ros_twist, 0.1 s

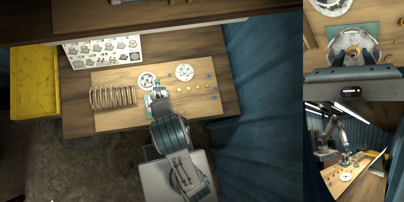R 461 42 50, -1 0 -100, -9 -100 0, 52. Base. Camera 284 122 1128, 18 -5 -98, -23 -97 0

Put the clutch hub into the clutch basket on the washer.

twist: {linear: {x: 0.000, y: 0.001, z: 0.059}, angular: {x: 0.00, y: 0.00, z: 0.00}}
gripper: {position: 0.052}
cmd_vel: {linear: {x: 0.000, y: 0.000}, angular: {z: 0.00}}
